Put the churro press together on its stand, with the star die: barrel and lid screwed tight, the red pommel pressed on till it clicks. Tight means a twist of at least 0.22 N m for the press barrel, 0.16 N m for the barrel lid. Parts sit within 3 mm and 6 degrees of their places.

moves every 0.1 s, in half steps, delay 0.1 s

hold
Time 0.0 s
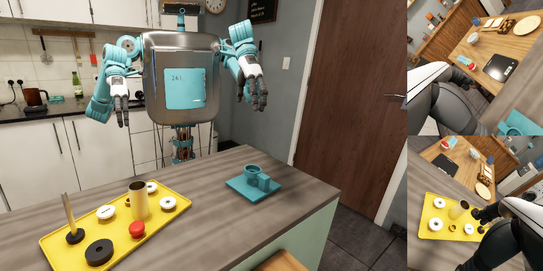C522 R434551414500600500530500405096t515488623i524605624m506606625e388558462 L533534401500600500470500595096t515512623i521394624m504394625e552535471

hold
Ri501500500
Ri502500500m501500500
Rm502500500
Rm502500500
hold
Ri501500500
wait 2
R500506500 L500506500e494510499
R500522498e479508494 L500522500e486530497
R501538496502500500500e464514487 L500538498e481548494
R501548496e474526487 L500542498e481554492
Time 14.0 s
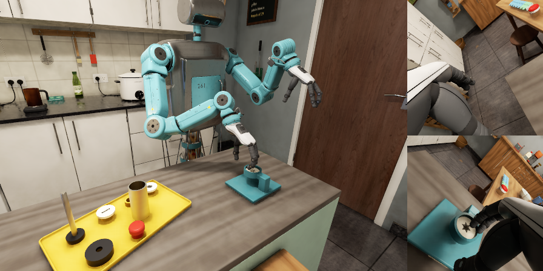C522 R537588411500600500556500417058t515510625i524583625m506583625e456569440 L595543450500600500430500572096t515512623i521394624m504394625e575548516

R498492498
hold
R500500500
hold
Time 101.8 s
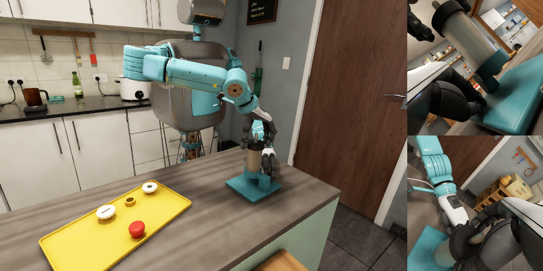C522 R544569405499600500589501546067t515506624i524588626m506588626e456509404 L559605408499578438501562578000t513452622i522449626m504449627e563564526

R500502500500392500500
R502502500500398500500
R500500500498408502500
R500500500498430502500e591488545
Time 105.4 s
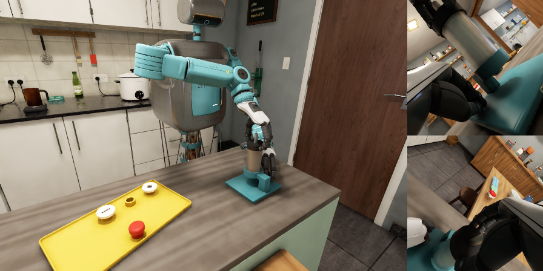C522 R544569405500600501541500409053t515511625i524579625m506579625e465506406 L559605408499578438501562578000t513452622i522449626m504449627e563563526

R500502498500608502500e591510535
R500502500500608502500e590492541
R500502500500608502500e587470546
R500502500500600502500e577472547
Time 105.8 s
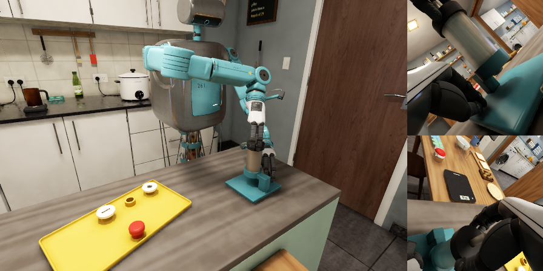C522 R544569405501600500465500406053t515511625i524579626m506579626e483507412 L559605408499578438501562578000t513452622i522449626m504449627e563563526

R500500500502588502500
R500500500502556500500t503510499m501497499
R500502500502524500500
hold
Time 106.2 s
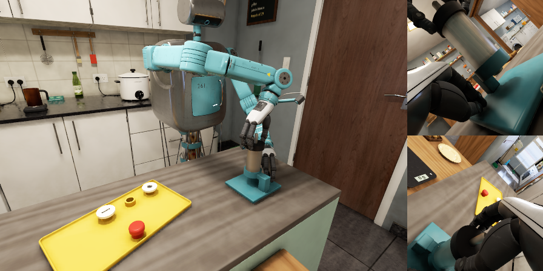C522 R544569405500600499420500440053t515511625i524579626m506579626e494505420 L559605408499578438501562578000t513452622i522449626m504449627e563564526

hold
Rt503507500
Rt501503500i500499500m500499500
R500500498502498500500t500499500i500501500m500501500
R500500498502490500500t500499500
R500502498502464502500t500499500i500502500m500502500
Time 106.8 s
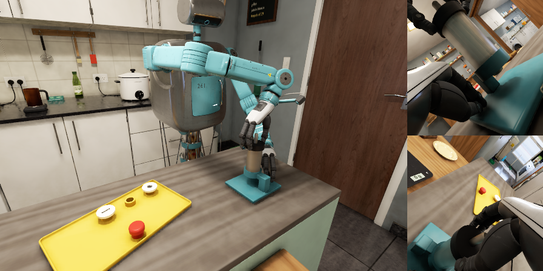C522 R544569405501600499418500443054t515510624i524580626m506580625e495505420 L559605408499578438501562578000t513452622i522449626m504449627e563564526

R502502498502436502500t500498500i500503500m500502500e466478477
R502502498502412500500t500496500i500506500m500505500
R500500498500400500500t500494500i500506500m500506500e439468465
R500500500500396500500t500497500
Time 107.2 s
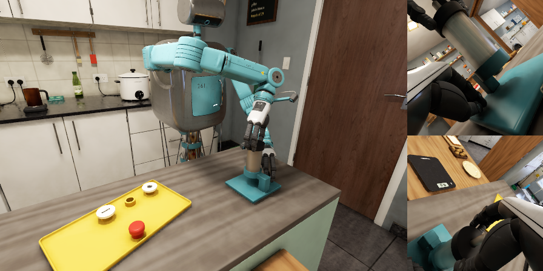C522 R544569404500600500448500415060t515508624i524583626m506583625e488501416 L559605408499578438501562578000t513452622i522449626m504449627e563564526

R502500500500394500500
R502502500502394500500t500501500e418484469
R502502500502394500500
R500500500502394500500e413490478
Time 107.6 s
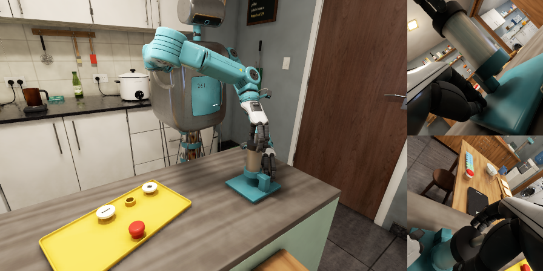C522 R544569405500600499513499401067t515505624i524587626m506587625e473496408 L559605408499578438501562578000t513452622i522449626m504449627e563564526

R500500498500396500500
R500500498500400498500e439494491
R502502498502402500500e458482498 Le498500500
R502500498502416500500
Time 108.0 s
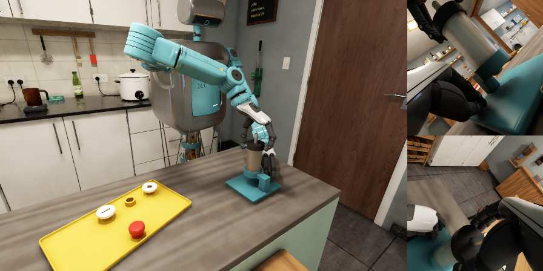C522 R544569405499600499583500445067t515505624i524587626m506588625e457495405 L559605408499578438501562578000t513452622i522449626m504449627e563564526

R503496496502432498500
R503500494502440498500e492520497
R505500495500440498500e489550494
R500502498500434500500e497576493
